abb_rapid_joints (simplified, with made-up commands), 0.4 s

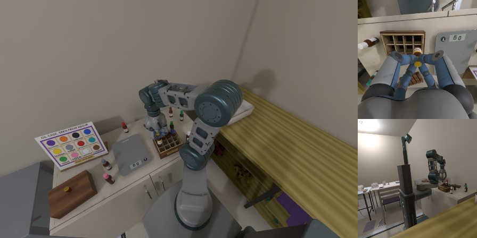R joints 42 -57 -15 130 0 65 -22, 416 -51 159, 0 0 -100, 81 59 0, 12, tips 0 -14 157, 16 0 156, 0 16 157, -15 0 157. Torso joints 556. Base. Camera 5 114 710, 56 -42 -71, -60 -80 0
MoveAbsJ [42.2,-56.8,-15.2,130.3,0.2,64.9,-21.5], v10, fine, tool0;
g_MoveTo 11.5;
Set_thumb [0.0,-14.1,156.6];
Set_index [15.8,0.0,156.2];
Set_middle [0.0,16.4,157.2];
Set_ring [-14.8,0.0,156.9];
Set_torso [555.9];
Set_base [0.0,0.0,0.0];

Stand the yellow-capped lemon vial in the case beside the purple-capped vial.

MoveAbsJ [42.1,-56.8,-15.0,130.9,0.2,64.0,-21.5], v10, fine, tool0;
g_MoveTo 0.0;
Set_thumb [0.0,3.9,146.1];
Set_index [-10.3,0.0,138.6];
Set_middle [-1.0,-13.2,137.6];
Set_ring [13.8,0.0,138.3];
Set_base [0.1,0.0,0.0];
